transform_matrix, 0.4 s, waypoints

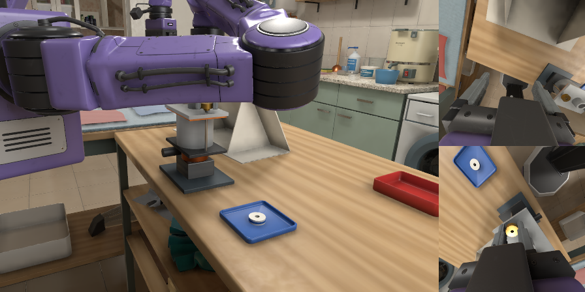R 393 -177 197, 0 0 -100, -77 64 0, 26. L 490 145 259, 0 0 -100, 0 -100 0, 94. Base. Camera -65 -711 328, 65 70 -31, 74 -68 2
right matrix: -0.643 -0.766 -0.003 0.393 -0.766 0.643 -0.003 -0.177 0.004 0.000 -1.000 0.197; gripper: 0.026
left matrix: 1.000 0.000 0.000 0.490 0.000 -1.000 0.000 0.145 0.000 0.000 -1.000 0.259; gripper: 0.094
base: 0.000 0.000 0.000

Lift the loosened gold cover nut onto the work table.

right matrix: -0.822 -0.569 0.002 0.427 -0.569 0.822 0.001 -0.188 -0.002 -0.001 -1.000 0.231; gripper: 0.000
